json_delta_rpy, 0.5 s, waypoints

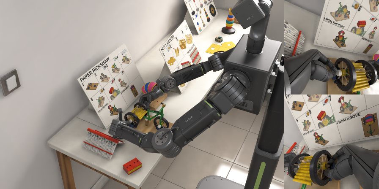R 544 39 828, -12 91 -40, 94 -3 -34, 10, tips 12 23 105, 13 56 105, 6 37 57, -8 35 51, -18 33 45. L 549 179 834, -25 -88 -40, -85 0 53, 0, tips 9 -37 103, 17 -42 105, 5 -37 57, -8 -35 51, -18 -33 46. Base. Camera -133 1268 1984, 39 -70 -60, -88 -48 0

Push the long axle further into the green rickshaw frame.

{"right": {"position": {"x": -0.1, "y": -20.8, "z": 5.3}, "rotation": {"roll": -1.7, "pitch": -5.6, "yaw": -1.1}, "grip": 0.18, "thumb": {"thumb_x": 0.9, "thumb_y": -2.8, "thumb_z": 0.0}, "index": {"index_x": 0.0, "index_y": 1.2, "index_z": 0.0}, "middle": {"middle_x": 0.0, "middle_y": 0.4, "middle_z": 4.5}, "ring": {"ring_x": 0.0, "ring_y": -1.0, "ring_z": 4.0}, "little": {"little_x": -0.1, "little_y": -0.3, "little_z": 4.0}}, "left": {"position": {"x": 0.1, "y": 0.0, "z": 0.0}, "rotation": {"roll": 0.2, "pitch": -0.2, "yaw": 0.2}, "thumb": {"thumb_x": 1.9, "thumb_y": -2.7, "thumb_z": -1.0}, "index": {"index_x": -0.7, "index_y": 2.3, "index_z": -1.0}, "middle": {"middle_x": 0.0, "middle_y": 0.0, "middle_z": 0.8}, "ring": {"ring_x": -0.1, "ring_y": 0.3, "ring_z": 0.1}, "little": {"little_x": 0.8, "little_y": -0.2, "little_z": 0.7}}, "base": {"forward": 0.0, "left": 0.1, "turn_left": 0.0}}
